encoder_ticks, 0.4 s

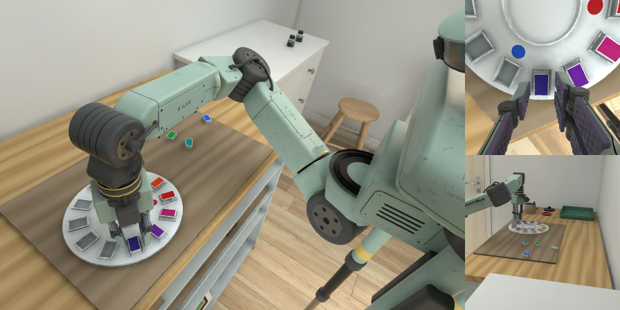R joints 21 112 -75 113 -64 94 126, 540 276 61, 0 0 -100, -50 -87 0, 30. Torso joints 550. Base. Camera 274 431 543, 34 -66 -67, -82 -55 12
2282,3325,1197,3330,1323,3121,3481,30,550,0,0,2048

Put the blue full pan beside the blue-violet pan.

2415,3305,1265,3347,1338,3178,3390,30,549,0,0,2048
